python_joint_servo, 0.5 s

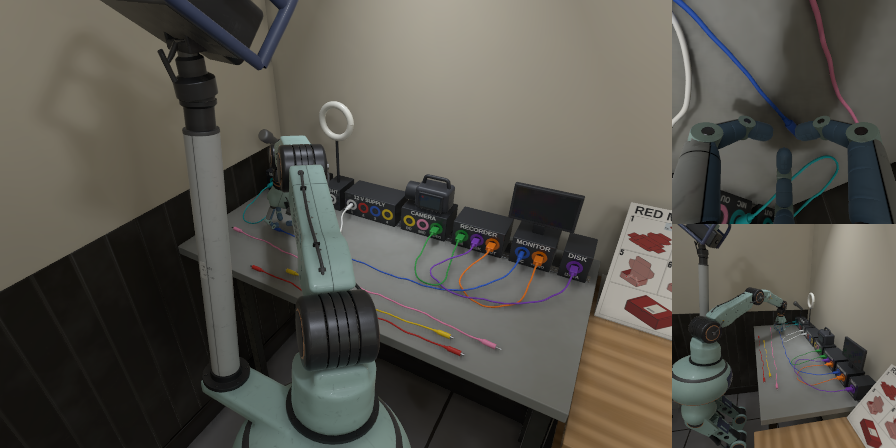R joints -45 59 50 1 59 -67, 461 520 28, 0 16 -99, -36 92 15, 27, tips 0 -22 133, 19 11 133, -18 11 133. Torso joints 269. Base. Camera -437 -279 786, 70 46 -54, 52 -85 -4
arm.servo_j([-0.785, 1.032, 0.872, 0.012, 1.023, -1.170])
arm.gripper.move(0.027)
arm.move_thumb(0.000, -0.022, 0.133)
arm.move_index(0.019, 0.011, 0.133)
arm.move_middle(-0.018, 0.011, 0.133)
torso.move(0.269)
base.move(0.000, 0.000, 0.000)

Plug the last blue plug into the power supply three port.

arm.servo_j([-0.781, 1.070, 0.875, 0.013, 0.980, -1.175])
arm.move_thumb(0.000, -0.022, 0.132)
